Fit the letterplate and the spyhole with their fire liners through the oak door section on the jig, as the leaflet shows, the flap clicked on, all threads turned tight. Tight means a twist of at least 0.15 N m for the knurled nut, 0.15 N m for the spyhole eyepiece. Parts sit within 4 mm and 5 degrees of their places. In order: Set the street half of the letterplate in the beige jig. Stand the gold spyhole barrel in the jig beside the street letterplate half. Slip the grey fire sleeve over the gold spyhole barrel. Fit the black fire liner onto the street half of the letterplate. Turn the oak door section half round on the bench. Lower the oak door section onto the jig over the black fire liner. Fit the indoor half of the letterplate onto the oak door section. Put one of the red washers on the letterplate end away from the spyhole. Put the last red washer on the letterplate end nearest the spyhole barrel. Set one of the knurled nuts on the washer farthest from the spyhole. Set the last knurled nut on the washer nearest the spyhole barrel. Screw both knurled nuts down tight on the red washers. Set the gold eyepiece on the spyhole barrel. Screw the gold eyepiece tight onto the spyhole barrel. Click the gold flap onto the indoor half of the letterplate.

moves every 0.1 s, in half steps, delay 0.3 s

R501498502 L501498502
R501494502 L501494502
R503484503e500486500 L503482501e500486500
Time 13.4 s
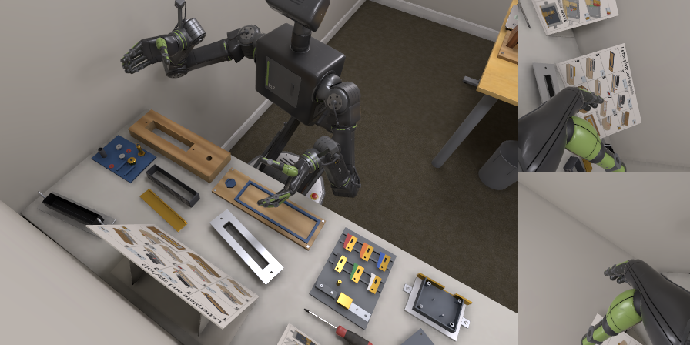C555 R428642442501489401400504498096t515488623i521606624m504606625r487607622l472604602e424708523 L511686373402484493501455589096t515512623i521394624m504394625r487393622l472396602e590750411

R503468503e501470502 L503468501e502470504
R502456504e500458500 L501456502e501458502
R501448502e498452496 L502448504e497452493
R503446501e500450494 L502444504e495452489
R503450501e499454498 L503450501e498454496
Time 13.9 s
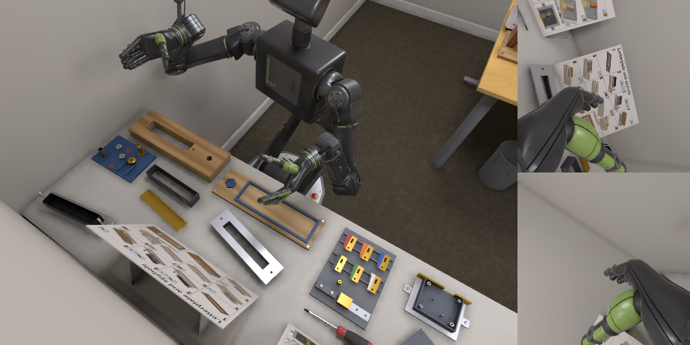C555 R428636442501489401400504498096t515488623i521606624m504606625r487607622l472604602e424702523 L511680373402484493501455589096t515512623i521394624m504394625r487393622l472396602e590744411

R502454504e500456500 L503456501e500456500
R502456504e500460500 L501458502e500460500
R502458504e500460500 L502458504e500460500
R501462502e501464502 L501460502e502462504
R501456502e500460500 L501456502e501458502
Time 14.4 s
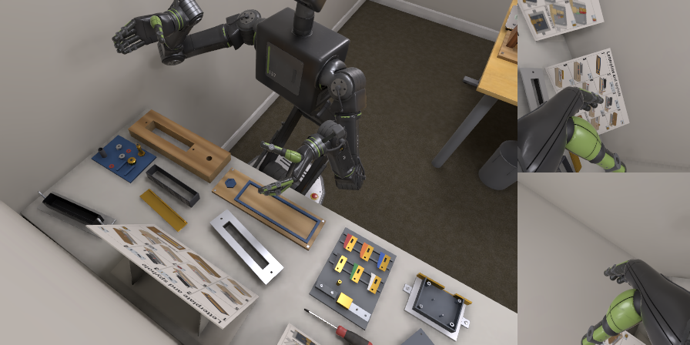C555 R428624442501489401400504498096t515488623i521606624m504606625r487607622l472604602e424691522 L511668373402484493501455589096t515512623i521394624m504394625r487393622l472396602e589734409

R503456503e500458500 L501456502e501458502
R503460503e502460504 L503460503e502462506
R501472502e501472508 L503472503e505470513
R501484502 L501486502e504484509
L501496502
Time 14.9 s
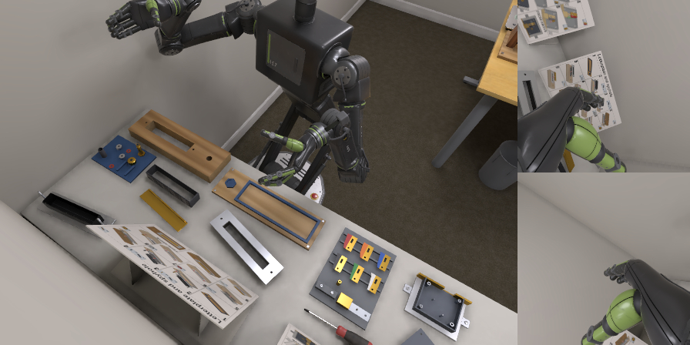C555 R428612442501489401400504498096t515488623i521606624m504606625r487607622l472604602e424678523 L511656373402484493501455589096t515512623i521394624m504394625r487393622l472396602e590721410

hold
hold
hold
hold
B501501506
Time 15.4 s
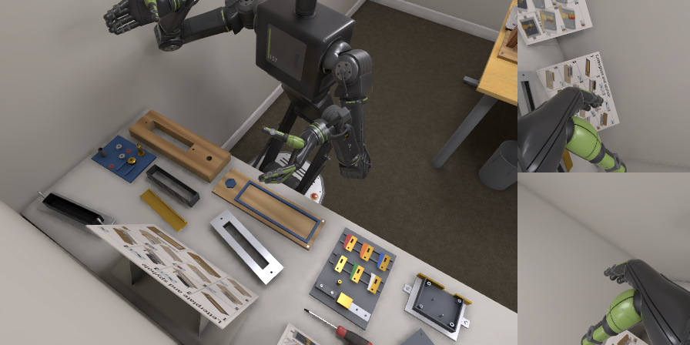C555 R428610442501489401400504498096t515488623i521606624m504606625r487607622l472604602e424676523 L511655373402484493501455589096t515512623i521394624m504394625r487393622l472396602e590719411

B503504518
R503498501 B505507533
B507510546
B508513558
B509515566
B510516570
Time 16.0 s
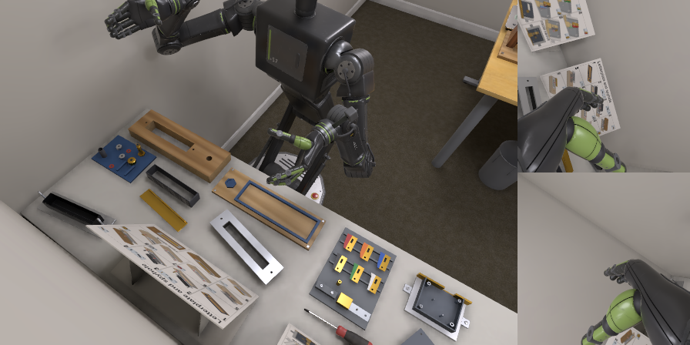C555 R431610435506489401400504493096t515488623i521606624m504606625r487607622l472604602e424676515 L518655370402484488496456589096t515512623i521394624m504394625r487393622l472396602e595719412

B511517573
B510516571
B509515566
B508513558
B507511548
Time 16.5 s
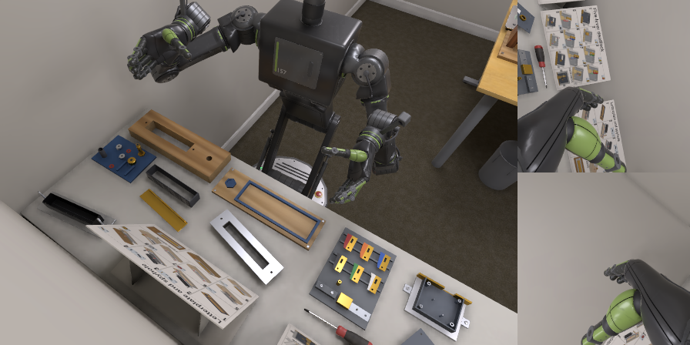C555 R455611399531489405405504469096t515488623i521606624m504606625r487607622l472604602e427676476 L555655357408484464474455586096t515512623i521394624m504394625r487393622l472396602e619719417

B505508535
B503504520
hold
hold
hold
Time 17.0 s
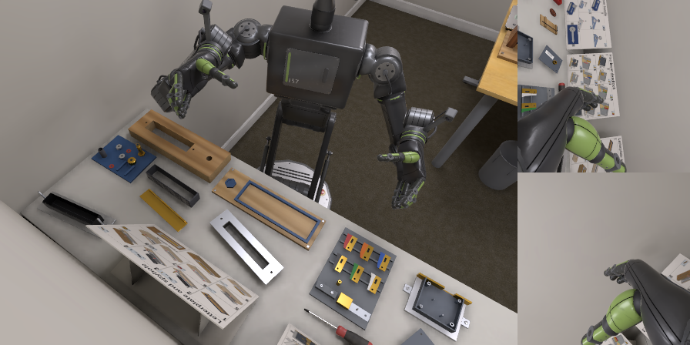C555 R481610375549489413413504450096t515488623i521606624m504606625r487607622l472604602e437676445 L587655355417484446458455579096t515512623i521394624m504394625r487393622l472396602e637719427

hold
hold
hold
hold
Ri501500500m501500500r500484501l500495502
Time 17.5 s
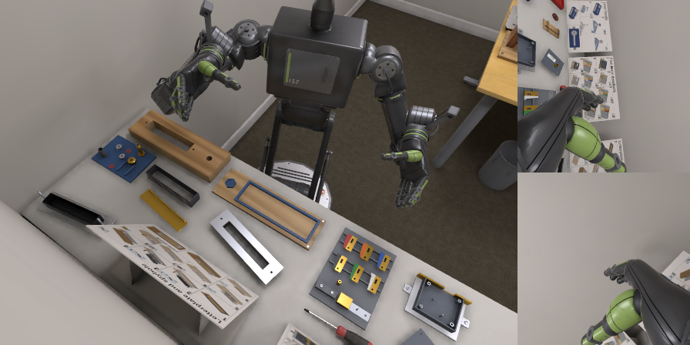C555 R481610375550489414414504449096t515488623i521606624m504606625r487607622l472604602e438676443 L587655355418484445457455578096t515512623i521394624m504394625r487393622l472396602e638719427

Ri502500500r500456492l502471507
Ri502500500m502500500r502439465l506443491
Rr503454448l507443463
Rl504469455
Rr501497482l500494469
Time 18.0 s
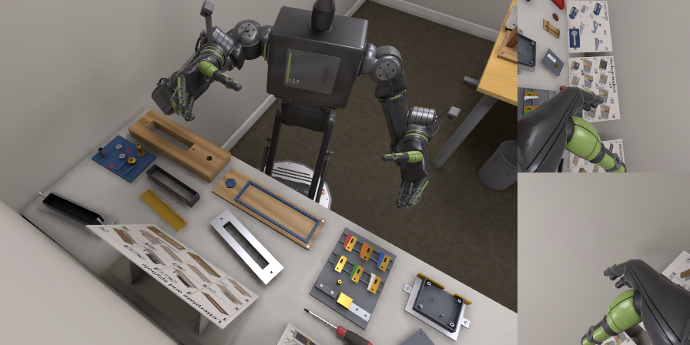C555 R481610374550489414414504449096t515488623i522605624m505606625r487585622l472594607e438676443 L588655355418484445457455578096t515512623i521394624m504394625r487393622l472396602e638719427

Rl500500490
R497498503t500503501i500496501m500496500r500501496l501501496
R480498504508498508500t500512501i500485501m500488500 L504498500500504489500
R456500508515496515500m500488500 L509498496502510478500
R437500511520494522500t500512500i501489500m500488500r500500499l500500499 L510498494503514471500
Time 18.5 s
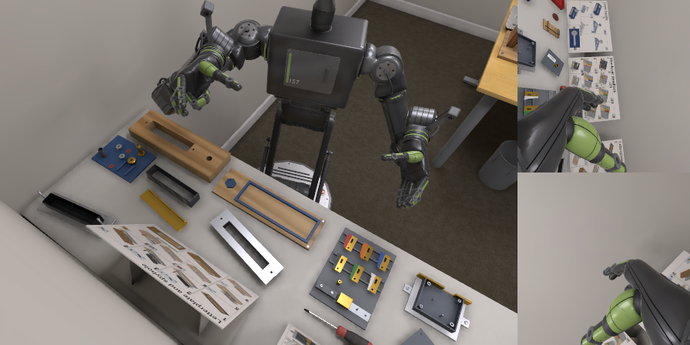C555 R481610374550489414414504449096t515488623i523606624m506606625r490539570l478539562e438676443 L588655355418484445457455578096t515512623i521394624m504394625r487393622l472396602e638719427

R427502511523492525500t500510500m500489500 L510498494502514469500
R422504511524492527500t500506500i500495500m500495500 L510500494501514467500
R425508512525492529500i499500500m500499500 L510500492501514467500
R427512511525494529500t500512500i499494500m500495500r500500498l500500499 L511502491501514467500
R427514511524494527500t500504500i500498500m500498500r500500499l500499500 L512504493501514467500
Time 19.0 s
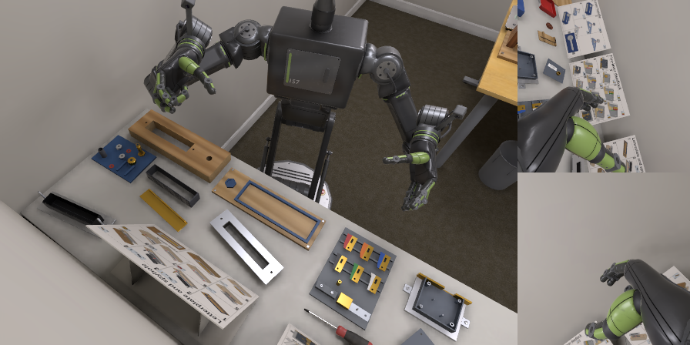C555 R469612375554509416416498446070t515504624i524588626m506589625r490540566l479539560e430672453 L589656353412502453456463582096t515512623i521394624m504394625r487393622l472396602e647711424

R428518510524494527500t500512499i500493499m500493499r500501498l500500498 L512506493499514468500
R428522510523492529500t500495500i501502500m500501500r500500501l500500501 L510508492499514468500
R428528509523492529500 L510510492497514467500
R428534509523494529500 L510512492497514467500
R428540510523494529500i500501500 L510514492497514467500
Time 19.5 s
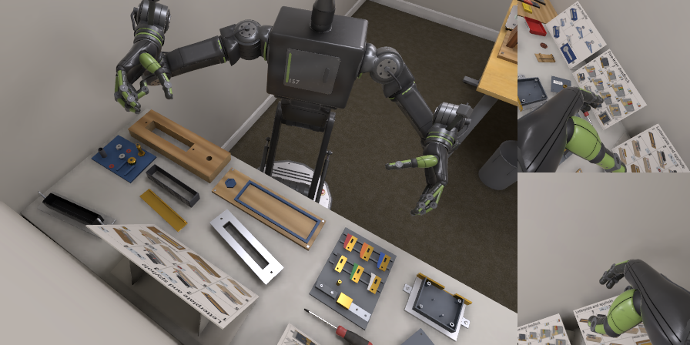C555 R449617378553541426421490439054t515514624i523583625m506583625r490540565l479539559e424665465 L592658351411530465458476588096t515512623i521394624m504394625r487393622l472396602e657699421

R428544510521494530500 L510516492495512467500
R432552509519494531500 L508518492493512468500
R430560510520494533500 L508522492493514468500
R432568509519494531500 L508526494492514466500
R435574510517494530500 L508528494491512467500
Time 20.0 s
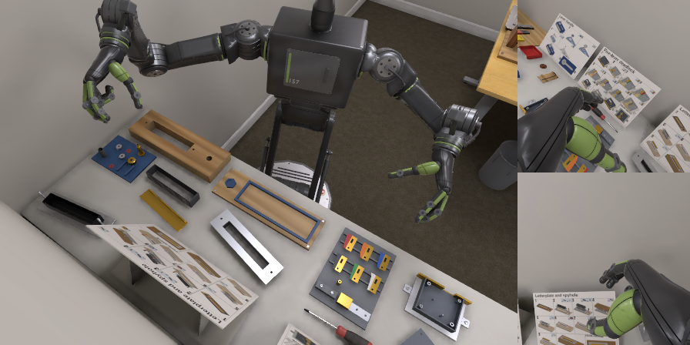C555 R427630381540571442431482430062t515508625i524585626m506585625r490540566l478539560e422662472 L594664348422558476466493594096t515512623i521394624m504394625r487393622l472396602e663689420

R437580509515494531500 L508532492489512468500
R441586509514496529500e495510541 L508536492489514470500
R447590509512496528500e496506547 L508540494488514470500
R452590509511494526500 L507542495484514472500
R452592509510494524500 L507548495482512473500
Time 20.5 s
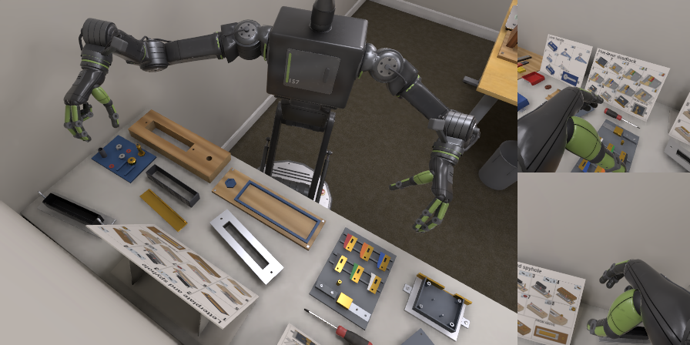C555 R408651383520588457441476423062t515508625i524585626m506585625r490540566l478539560e420665481 L597673346440578479479510597096t515512623i521394624m504394625r487393622l472396602e666686421

R451594507508494525500 L507552495482512473500
R453592507508494525500 L507556497480514474500
R452592509509496527500 L507558497479514476500
R454594509509496527500 L507560497479514476500
R454592509508494525500 L507560495478516474500
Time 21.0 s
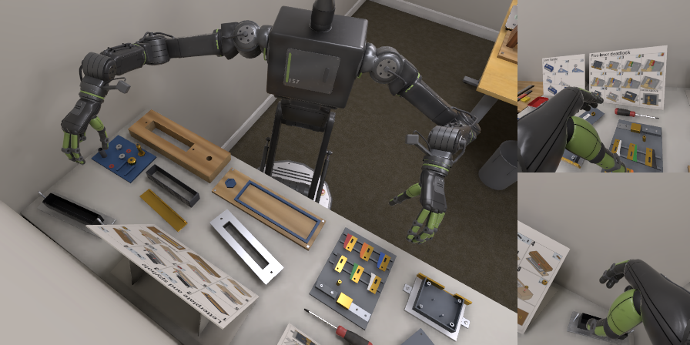C555 R395674385502594465451471418062t515508625i524585626m506585625r490540566l478539560e420667490 L599685344457587474494526596096t515512623i521394624m504394625r487393622l472396602e668687426

R453590507510494524500 L508560494480514474500
R455588506510496524500 L509560496480514474500
R466574506507496521500 L507556497482514477500
R474552506504496516500 L506548498483512481500
R486526504 L504528500488506488500
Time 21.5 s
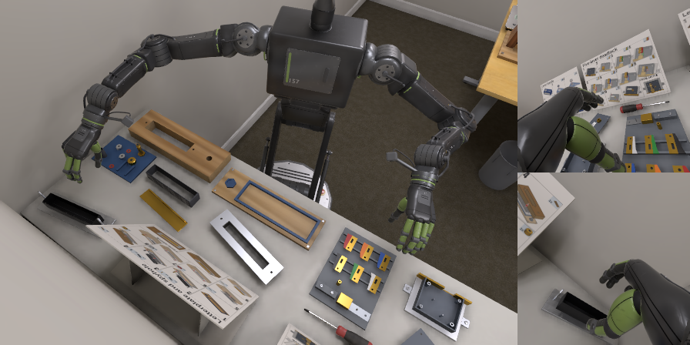C555 R380700386481594473462468413062t515508625i524585626m506585625r490540566l478539560e421671492 L601702342474589462516543589096t515512623i521394624m504394625r487393622l472396602e670691434

R496508502502500504500
L503498501500500500500
hold
hold
hold
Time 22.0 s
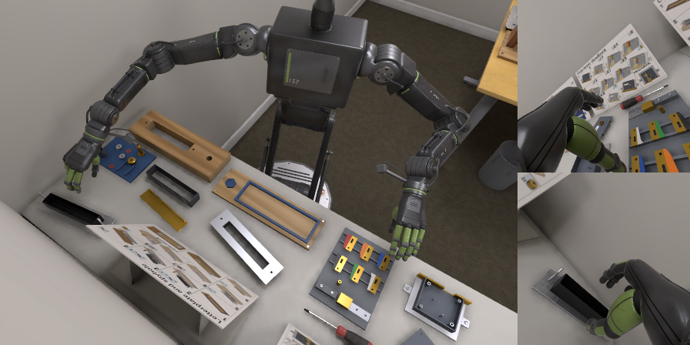C555 R373713387471593477468467411062t515508625i524585626m506585625r490540566l478539560e422675491 L602712341483586453530550581096t515512623i521394624m504394625r487393622l472396602e670694438

hold
R503494503
L503496503
R503494503
hold
hold
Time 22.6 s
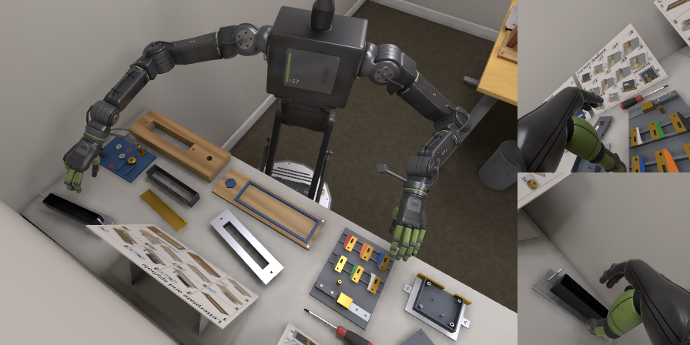C555 R373712387471593477468467411062t515508625i524585626m506585625r490540566l478539560e422675491 L602712341483587453530550581096t515512623i521394624m504394625r487393622l472396602e670694438

R524494501499498498500
R552490500499496498500
R575486499499494498500
R592484498498492496500
R602484496498490496500
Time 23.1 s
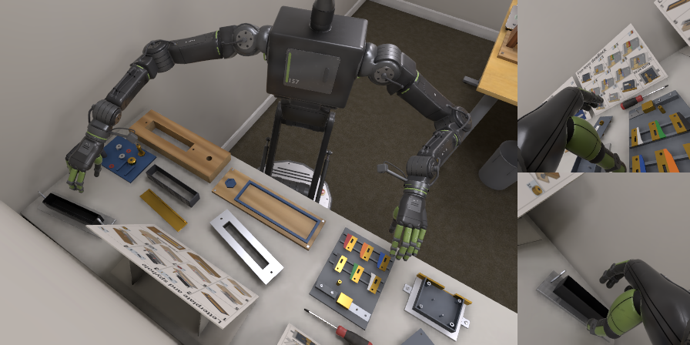C555 R377712387472593476468468411062t515508625i524585626m506585625r490540566l478539560e422674492 L602712341483587453530550581096t515512623i521394624m504394625r487393622l472396602e670694438

R604488495498490496500
R604490495498490496500
R607492496498490496500
R607496496500490496500
R606500495500488496500e502516488
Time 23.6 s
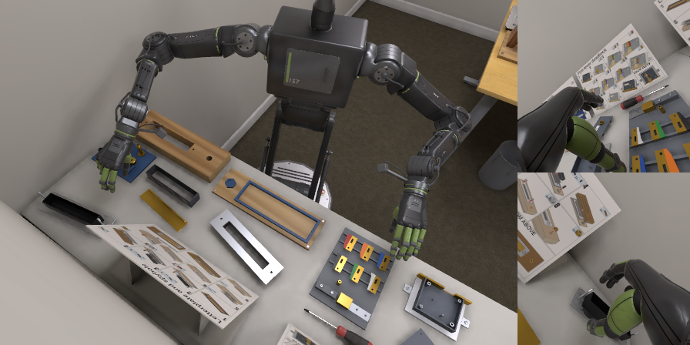C555 R403709386476593473475467409062t515508625i524585626m506585625r490540566l478539560e421671497 L603712341483587453530550581096t515512623i521394624m504394625r487393622l472396602e670694438

R602504496498488496500
R596506497499490498500
R577506498501494497500
R556502498501494497500
R528500499
